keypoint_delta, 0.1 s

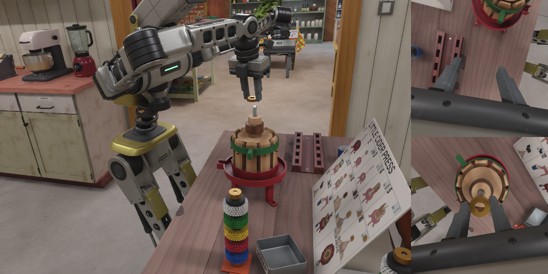R 125 291 935, 13 98 15, 76 0 -66, 32. L 246 286 1157, -11 93 -36, -96 0 29, 58. Base. Camera 1394, -2 41 91, 100 6 0

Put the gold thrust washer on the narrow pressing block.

R505507505505500496496500503 L500500500 B500500500
